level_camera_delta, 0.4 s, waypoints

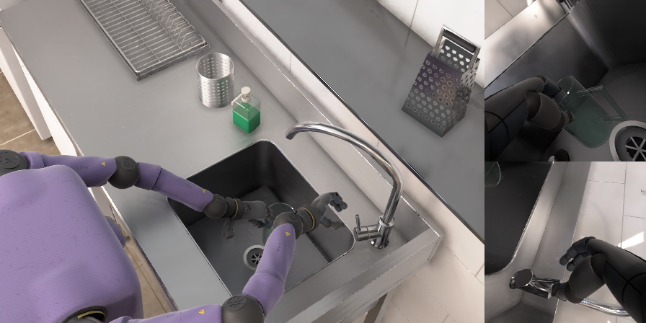R 233 1338 789, 82 57 -3, 9 -7 99, 34, tips 17 15 105, 26 65 106, 7 65 106. L 46 1632 933, 32 95 7, -92 32 -21, 0, tips 17 -33 105, 26 -48 106, 7 -48 106. Camera 2372, -1 81 58, 100 2 0

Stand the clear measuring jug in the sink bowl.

R500500500500500500501t500500500i500501500m500501500 L498500501500500500500t502481492i500513493m500507497
